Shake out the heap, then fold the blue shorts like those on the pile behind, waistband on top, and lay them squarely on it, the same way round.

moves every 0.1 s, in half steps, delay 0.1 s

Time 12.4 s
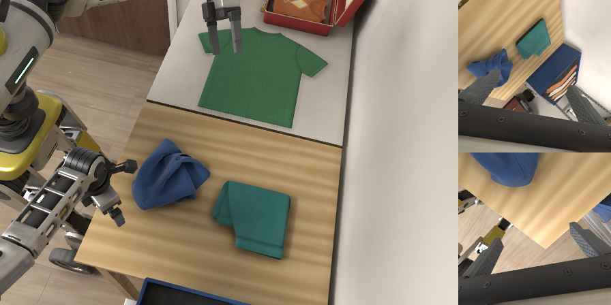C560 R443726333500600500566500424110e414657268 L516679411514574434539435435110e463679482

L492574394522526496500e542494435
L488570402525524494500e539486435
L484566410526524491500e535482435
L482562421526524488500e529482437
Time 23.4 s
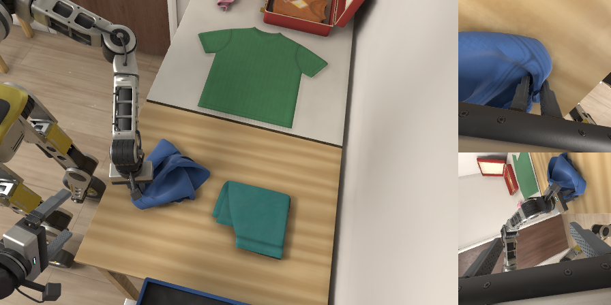C560 R434687313537542583483591462110e342661265 L454761360501600500400501493012e445684428

L496508501501500502494
L494508502501500502494
hold
hold
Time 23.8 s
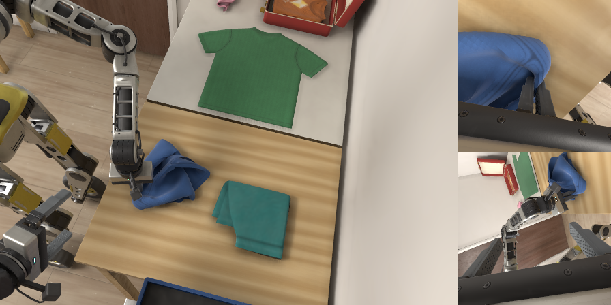C560 R434687313537542583483591462110e342661265 L454761360501600500400501493006e445684428

hold
L497508502500500503490
hold
hold
hold
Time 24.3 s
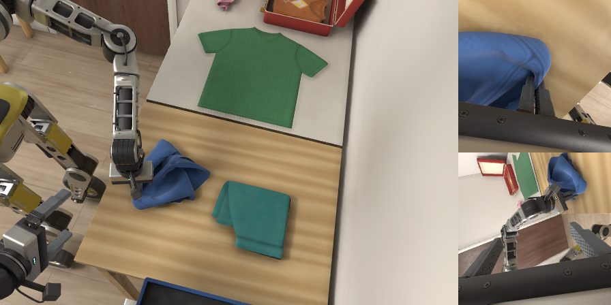C560 R434687313537542583483591462110e342661265 L454761360501600499400501493005e445684429

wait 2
L497504502501502502500
L498484504501504502500
L500460507501506502500
L501444509500506500500
L501440509500508500500
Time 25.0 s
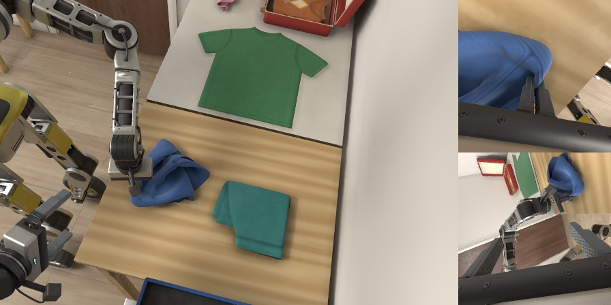C560 R435687313537542583483591462110e342661265 L454754361500600500400500496005e447680431

L502440506501508502500
L502442506501508502500e510462510
L503444508500508500500
L503444508500508500500
